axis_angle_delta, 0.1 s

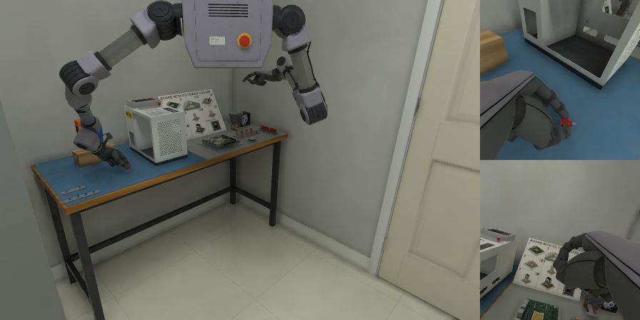R 418 -141 1110, 13 60 -79, 75 46 47, 0, tips 33 78 95, 26 110 121, 5 40 64, -11 38 58, -27 36 55. L 186 468 792, -7 -61 -79, -98 -10 17, 0, tips 15 -36 124, 21 -59 126, 5 -44 67, -12 -42 60, -27 -39 54. Base. Camera -1118 46 1353, 92 -8 -38, -8 -100 1

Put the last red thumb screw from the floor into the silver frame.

right position: 0.0 0.0 0.0; thumb: 0.0 0.0 0.0; index: 0.0 0.0 0.0; middle: 0.0 0.0 0.0; ring: 0.0 0.0 0.0; little: 0.0 -0.1 0.1
left position: 0.0 0.0 0.9; rotation: -0.95 -0.31 -0.04 0.1; gripper: 0.0; thumb: 0.1 -0.5 -0.1; index: -0.1 0.6 -0.2; middle: 0.0 0.0 -0.1; ring: 0.0 0.0 0.0; little: 0.0 0.0 0.0
base: 0.0 0.0 0.0
